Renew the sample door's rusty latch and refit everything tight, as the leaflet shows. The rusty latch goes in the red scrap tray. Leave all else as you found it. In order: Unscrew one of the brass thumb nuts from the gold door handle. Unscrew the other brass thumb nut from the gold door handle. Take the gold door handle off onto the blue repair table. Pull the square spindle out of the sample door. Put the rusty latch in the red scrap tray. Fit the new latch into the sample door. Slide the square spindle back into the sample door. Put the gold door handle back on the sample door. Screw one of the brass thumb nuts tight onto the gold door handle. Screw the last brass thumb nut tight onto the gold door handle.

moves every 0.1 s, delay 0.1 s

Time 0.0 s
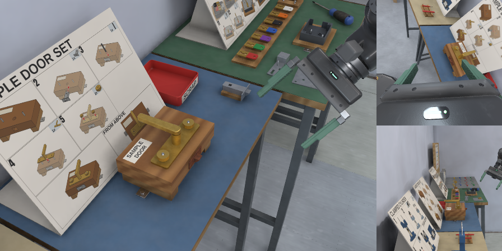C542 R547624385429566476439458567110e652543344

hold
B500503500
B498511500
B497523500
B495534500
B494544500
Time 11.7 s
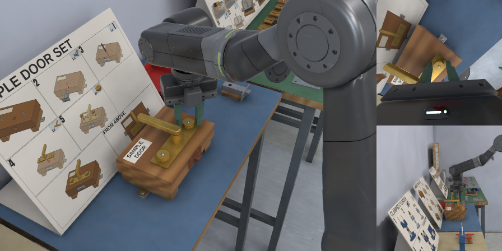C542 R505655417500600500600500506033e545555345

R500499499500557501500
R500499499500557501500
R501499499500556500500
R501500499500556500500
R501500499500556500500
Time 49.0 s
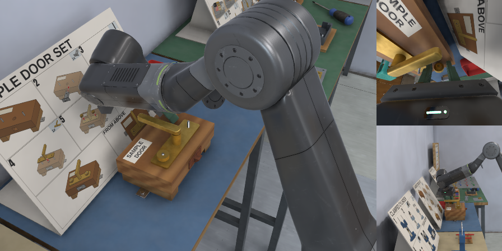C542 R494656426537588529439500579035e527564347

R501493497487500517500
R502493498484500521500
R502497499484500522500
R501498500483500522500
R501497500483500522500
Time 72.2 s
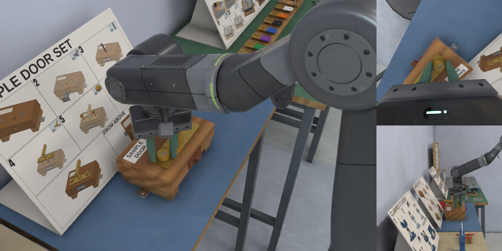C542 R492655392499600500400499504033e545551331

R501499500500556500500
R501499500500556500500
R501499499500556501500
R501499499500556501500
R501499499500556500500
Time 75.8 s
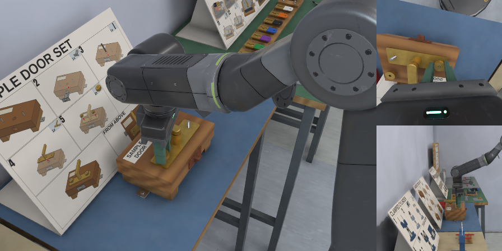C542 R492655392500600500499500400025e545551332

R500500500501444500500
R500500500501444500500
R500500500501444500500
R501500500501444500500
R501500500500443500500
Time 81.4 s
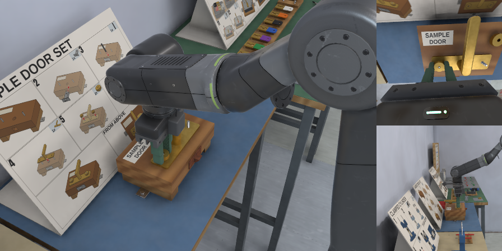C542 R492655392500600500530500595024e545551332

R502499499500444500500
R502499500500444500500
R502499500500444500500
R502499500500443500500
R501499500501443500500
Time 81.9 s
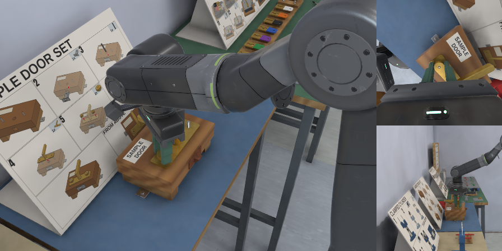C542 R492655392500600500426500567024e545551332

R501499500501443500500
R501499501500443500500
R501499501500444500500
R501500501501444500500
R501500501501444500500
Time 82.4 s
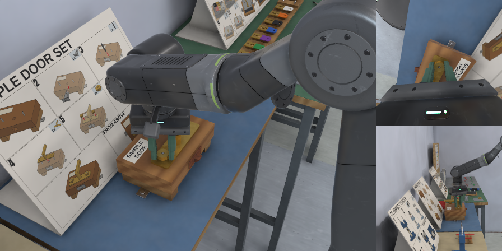C542 R492655392500600500402500480024e545551332

R501500501501444500500
R500500501501443500500
R500500501501443500500
R500500500501444500500
R500500500501444500500
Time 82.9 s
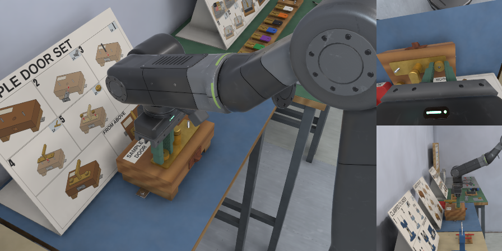C542 R492655392500600500468500405024e545551332

R500500500501443500500
R500500500501443500500
R500500500501444500500
R500500500501444500500
R500500500500444500500
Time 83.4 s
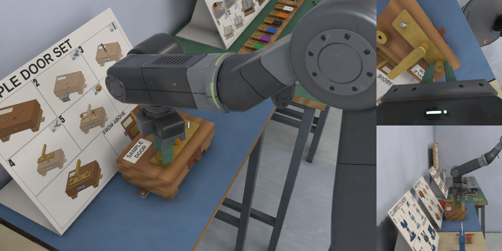C542 R492655392500600500566500425024e545551332

R500500499500444501500
R500500499500443501500
R500500499500443500500
R501500499500444500500
R501500499500444501500
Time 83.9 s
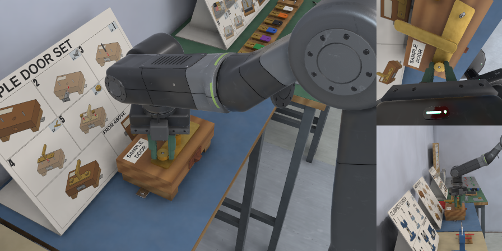C542 R492655392500600500598500519024e545551332

R501500499500447500510
R501500499500467500509
R501500499500488501500
hold
R501499500500504500500
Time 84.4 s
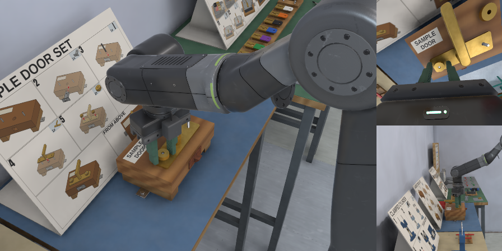C542 R492655392499600500576500565034e545551332

R501499500500524500500
R501499500500544500500
R501499499500554500500
R501500499500556500500
R501500499500556500500
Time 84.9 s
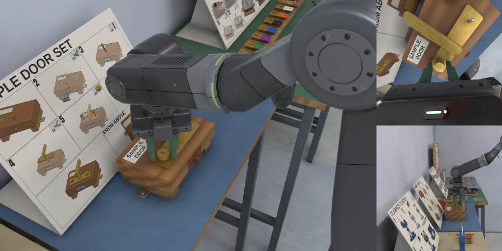C542 R492655392500600500600500495033e545551332

R501499500500556500500
R501499500500557500500
R501499500500557500500
R501500499500556501500
R501499499500556501500
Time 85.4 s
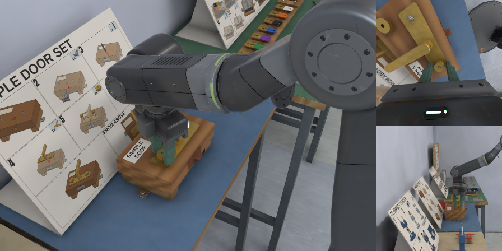C542 R492655392500600500546500411033e545551332

R501499499500556500500
R500499500500556500500
R500500500500556500500
R501500500499557501500
R501499499499557501500
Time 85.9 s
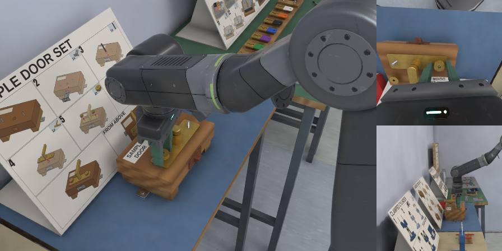C542 R492655392500600500446500416033e545551332

R501499499500556500500
R501499499500556500500
R501500500500556500500
R501499500500556500500
R501499500500556500500
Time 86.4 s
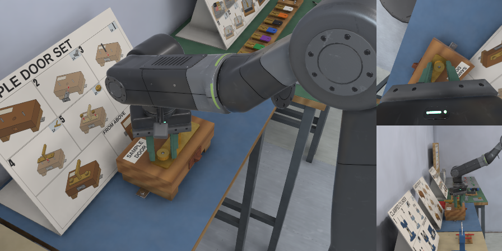C542 R492655392500600500401500514033e545551332

R501499499500557501500
R501500499500557501500
R501499500500556501500
R501499500500556500500
R501499499500556500500
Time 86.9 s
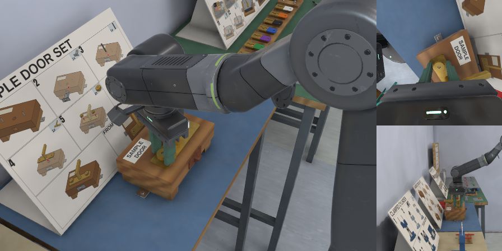C542 R492655392500600500453500588033e545551332

R501500499500556500500
R501500500500556501500
R501499500500553501500
R501499499500533500500
R501499499500512500500
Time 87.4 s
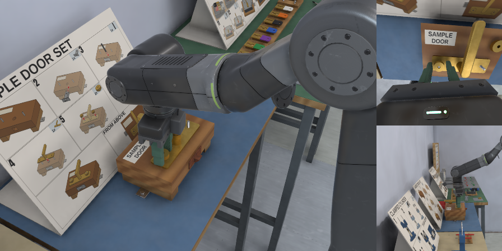C542 R492655392500600500540500591033e545551332

hold
R501499500500500500467
hold
hold
hold
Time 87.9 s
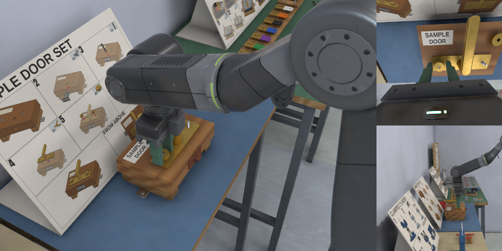C542 R492655392500600500542500591026e545551332

hold
hold
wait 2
R501500500500478500500
R501500500500456500500
R501500500500448500500
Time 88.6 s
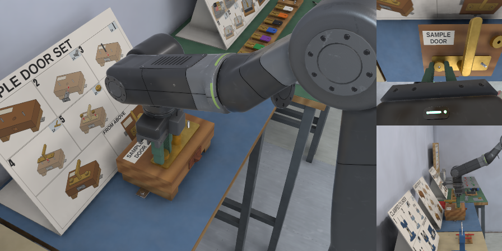C542 R492655392500600500521500598024e545551332

R501500500500447500500
R501500500500447500500
R501500500500447500500
R501500500500447500500
R501500500501447500500
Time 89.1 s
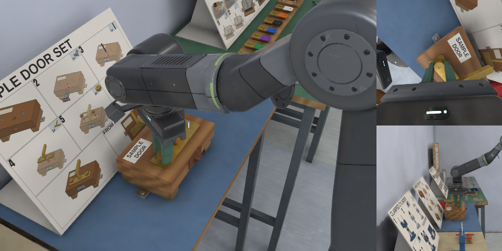C542 R492655392500600500431500572024e545551332

R501500500501447500500
R501500500500446500500
R501500500500446500500
R501500500500447500500
R501500500500447500500
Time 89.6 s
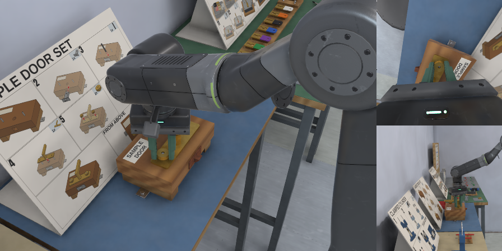C542 R492655392500600500402500482024e545551332

R501500500500447500500
R501500500501447500500
R500500500501451500500
R500500500500469500500
R501500500500488500500
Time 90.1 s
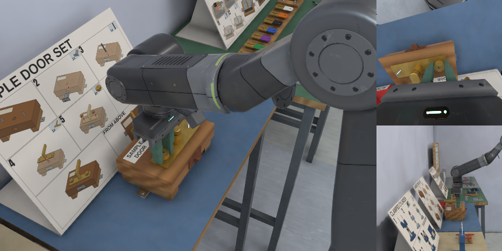C542 R492655392500600500457500409024e545551332

hold
hold
hold
R501498500
R501495500
hold
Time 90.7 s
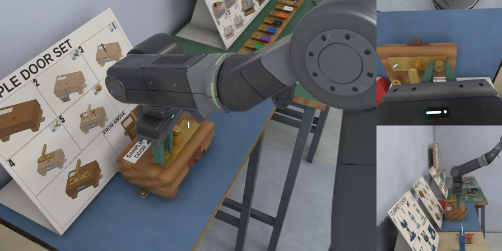C542 R492654392500600500459500409024e546550331

hold
hold
R501492499
R499486500500502500500
R494487502500510500500
R489494504500519500500
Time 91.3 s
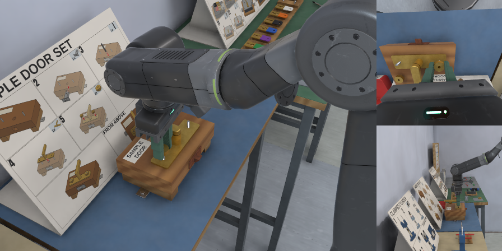C542 R492651392500600500457500410024e546550331

R485498505500523500500
R484500505500524501500
R485501505500524501500
R486501504500524500500
R487502504500525500500
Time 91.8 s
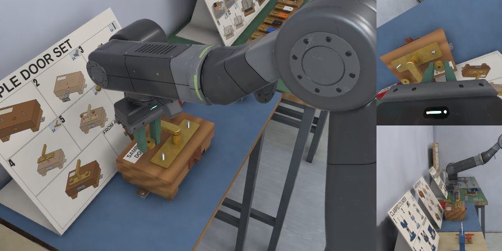C542 R483650395500600500423500436024e540553334

R489505503500525501500
R492508503500524501500
R495511502500523500500
R498513501500522500500
R500512500500518501500
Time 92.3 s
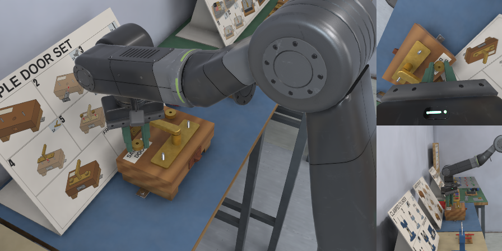C542 R478655397500600500403500476024e536556337

R501507499500511501500
hold
hold
R502500499500500500514
hold
hold
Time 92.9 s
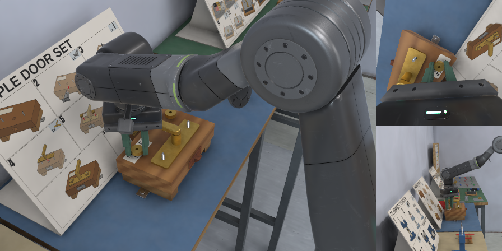C542 R478657397499600500400499490024e535556337

R501500500
hold
hold
hold
hold
R502491499500509500500
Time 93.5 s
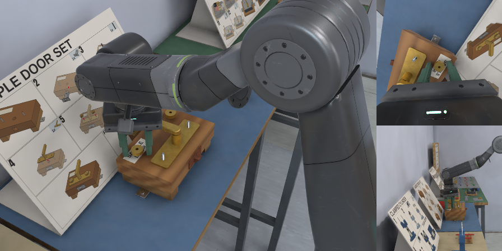C542 R478658397499600500400499490038e535556337

R503482498500518500500
R503478498500523500500
R503478498500524500500
R503478499500524500500
R503479499500524501500
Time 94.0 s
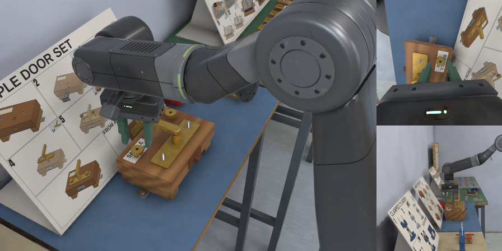C542 R479647396500600500404500529038e539554334

R505482500501525502500
R507486500502524504500
R508491500502523506500
R509494501502523508500
R510496502502523509500
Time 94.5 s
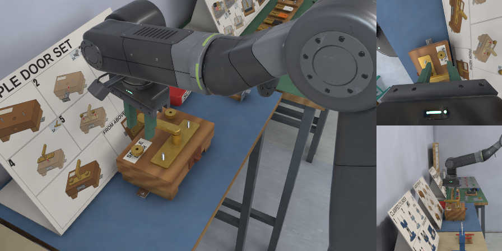C542 R482641397490599505430490571038e546550331

R511497502502522510500
R511498502501522511500
R511499502501522511500
R512499502500522511500
R512498502499521512500
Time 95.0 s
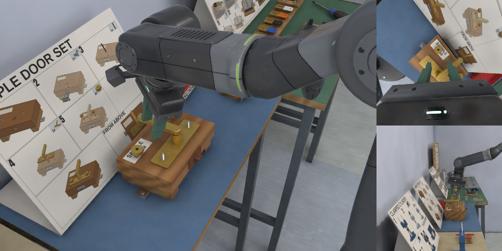C542 R487640398476596513464479591038e556547325

R511498502498521513500
R511498502498521513500
R511499502498521513500
R511500503497520513500
R510500504496519514500
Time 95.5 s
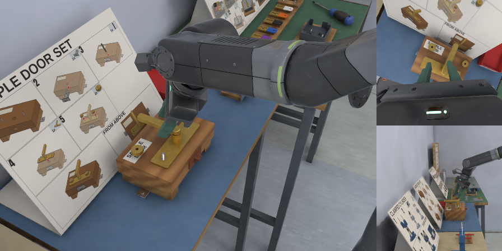C542 R493640400460589521506480598038e564544320

R509501505496519515500
R509502506496518516500
R509504507496516517500
R508506508496514516500
R506506508497511514500
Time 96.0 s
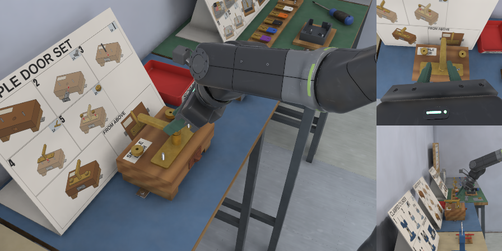C542 R498642404442575530543497590038e568544319

R503504505499507509500
hold
hold
hold
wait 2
R500500500
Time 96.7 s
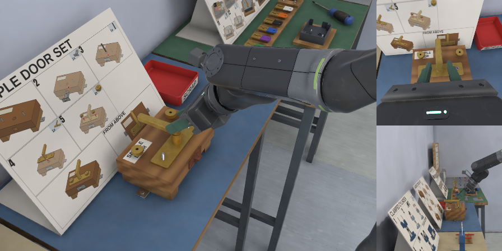C542 R498643405439572532546499589038e568544319

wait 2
R500500499
hold
R500500500
R497504501499500500500
R494509503499500500497
R490512505
R489512506
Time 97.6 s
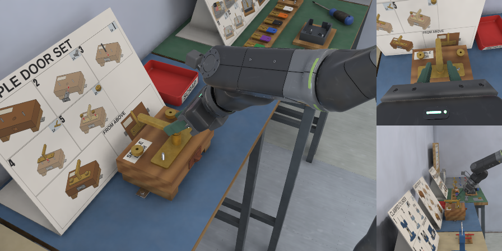C542 R496646406439573532546500589038e565545323

R490511505
R493509503
R497505501
hold
hold
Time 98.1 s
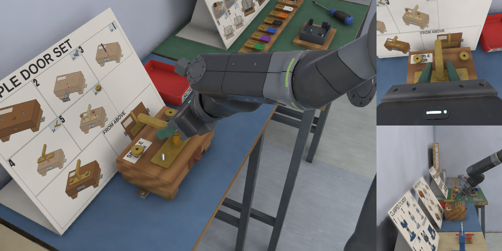C542 R492651408439573532546500589035e561546327

R501499499500500500465
hold
hold
R500500500
hold
hold
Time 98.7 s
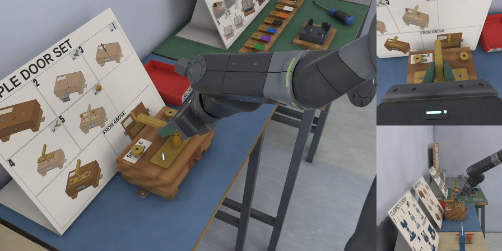C542 R492650408439573532546500589020e561546327

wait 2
R500492500
R501483500
R501477499
R500477498
R498479492500498501500
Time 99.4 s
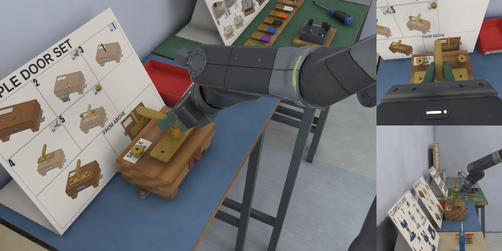C542 R492643408439573532546500589020e564545323

R495483483500496500500
R491490470500493500500
R488498458500490500500
R486501452500488501500
R486502451500488500500
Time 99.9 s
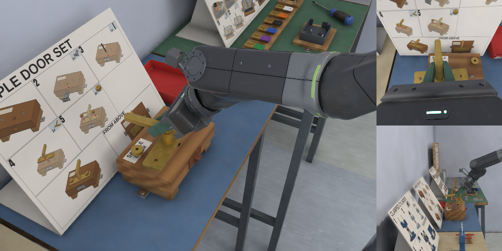C542 R487639391435573523533500594020e570543314

R486501451500488500500
R486501451500488500500
R486501451499488500500
R487504452499489500500
R488512457500490500500
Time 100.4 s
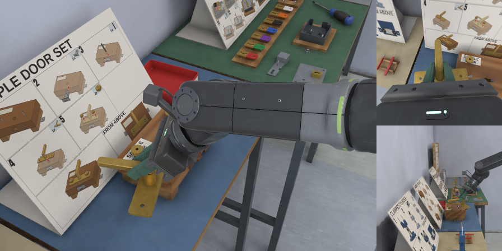C542 R479640365432573509513500599020e576543308

R490523464500491501500
R494536479499494501500
R498544492
R500544499
R501538500
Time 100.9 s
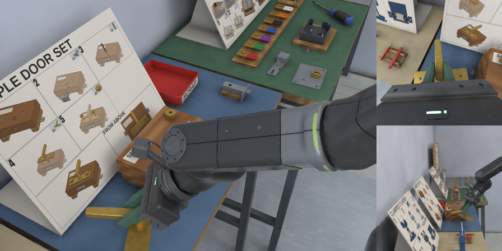C542 R476659354431572503504501600020e564544315

R501528501
R501519500
R501509500
hold
R501500500
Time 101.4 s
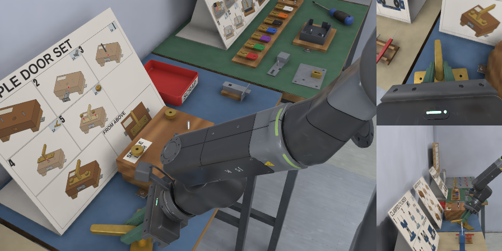C542 R476668354431572503504501600020e556546321

hold
R501500500500500500520
hold
hold
hold
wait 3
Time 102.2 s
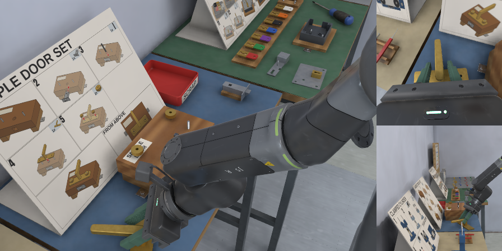C542 R476668354431573503504501600040e556546321

hold
R507492500
R515484501
R524476508500503500500
R528472517500505500500
R529471527500508500500
R527474535501510501497
